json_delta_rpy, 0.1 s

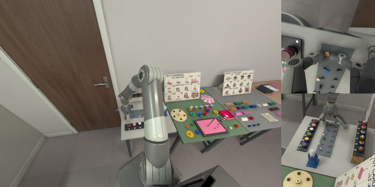R 568 -86 14, 0 0 -100, 96 -27 0, 9, tips 0 -20 158, 30 120 161, 0 12 160, -30 121 160. Camera 11 111 825, 64 -41 -66, -54 -84 0

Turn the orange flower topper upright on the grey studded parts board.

{"arm": {"position": {"x": -0.1, "y": 0.8, "z": 7.2}, "rotation": {"roll": 0.8, "pitch": -0.5, "yaw": 1.0}, "grip": 0.03, "thumb": {"thumb_x": 0.0, "thumb_y": 1.3, "thumb_z": -0.9}, "middle": {"middle_x": 0.0, "middle_y": -1.0, "middle_z": -0.4}, "ring": {"ring_x": 0.0, "ring_y": -1.4, "ring_z": 1.2}}}
